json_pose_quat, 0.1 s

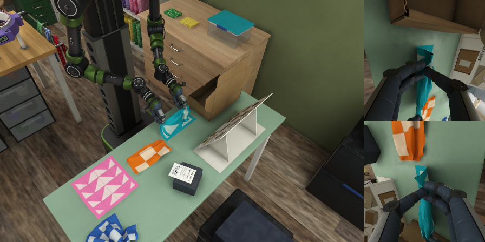R 460 -80 73, 56 0 -83, -83 0 -56, 0, tips 0 -4 142, 12 8 145, -12 3 144. L 461 85 74, 56 1 -83, 83 0 56, 0, tips 0 6 143, 12 -7 145, -12 -6 145. Base. Camera 1194 -672 1204, -45 46 -77, 70 72 2
{"right": {"position": [0.460, -0.080, 0.073], "rotation": [0.204, -0.675, 0.678, -0.206], "gripper": 0.000, "thumb": [0.000, -0.004, 0.142], "index": [0.012, 0.008, 0.145], "middle": [-0.012, 0.003, 0.144]}, "left": {"position": [0.461, 0.085, 0.074], "rotation": [0.205, 0.675, 0.678, 0.208], "gripper": 0.000, "thumb": [0.000, 0.006, 0.143], "index": [0.012, -0.007, 0.145], "middle": [-0.012, -0.006, 0.145]}, "base": [0.000, 0.000, 0.000]}

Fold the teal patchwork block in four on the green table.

{"right": {"position": [0.446, -0.080, 0.060], "rotation": [0.229, -0.667, 0.670, -0.233], "thumb": [0.000, 0.003, 0.139], "index": [0.012, -0.001, 0.142], "middle": [-0.012, 0.000, 0.142]}, "left": {"position": [0.447, 0.085, 0.060], "rotation": [0.230, 0.666, 0.670, 0.234], "thumb": [0.000, -0.002, 0.139], "index": [0.012, 0.000, 0.142], "middle": [-0.012, 0.000, 0.142]}}
